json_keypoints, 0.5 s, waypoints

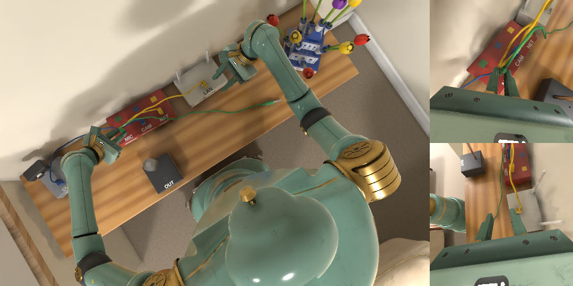R 431 -146 180, -4 63 -78, 100 4 -1, 36. L 487 212 92, 26 -62 -74, -93 -37 -1, 13. Base. Camera 205 26 1227, 7 -5 -100, -54 -84 0
{"right": {"points": [435.0, -221.8, 273.3, 402.9, -147.7, 180.2, 458.6, -145.3, 179.6]}, "left": {"points": [456.2, 286.6, 180.7, 471.6, 205.7, 91.8, 502.2, 218.0, 92.1]}, "base": [0.0, 0.0, 0.000]}

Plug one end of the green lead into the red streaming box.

{"right": {"points": [435.0, -222.0, 273.2, 402.8, -147.9, 180.2, 458.5, -145.4, 179.6]}, "left": {"points": [456.2, 287.1, 168.2, 477.8, 208.6, 79.4, 496.3, 216.1, 79.5]}, "base": [0.2, 0.0, 0.000]}
